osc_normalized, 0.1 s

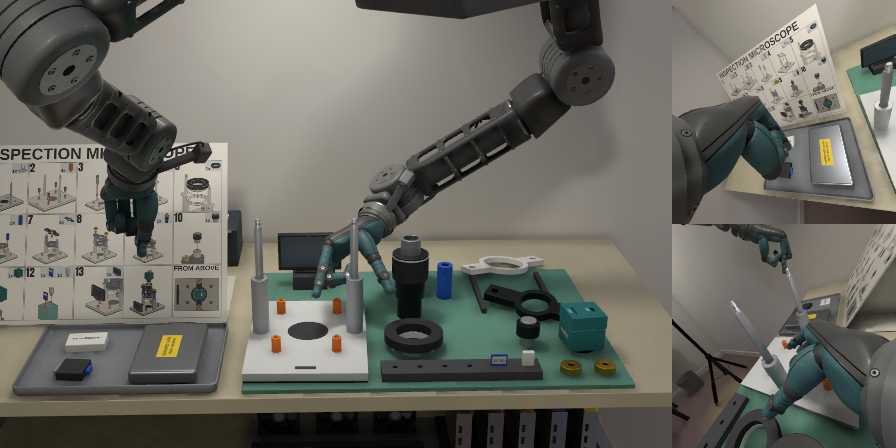R 210 -39 89, -61 55 -57, 66 75 2, 70, tips 15 -11 123, 15 104 124, 6 44 74, -10 40 66. L 375 232 199, 0 0 -100, -90 43 0, 0, tips 21 -44 80, 17 -48 125, 6 -43 75, -10 -40 66. Base. Camera -635 1030 701, 59 -72 -35, -77 -63 -1

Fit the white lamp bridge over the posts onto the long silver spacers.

[0.062, -0.047, 0.051, -0.055, 0.037, -0.014, -0.45, 0.000, 0.000, 0.000, 0.000, 0.000, 0.000, 0.000, 0.000, 0.000, 0.000, 0.000, 0.000, 0.000, 0.000, 0.000, 0.000, 0.000, 0.000, 1.00, 0.000, 0.000, 0.000, 0.000, 0.000, 0.000, 0.000, 0.000, 0.000, 0.000, 0.000, 0.000, 0.000, 0.000, 0.000]
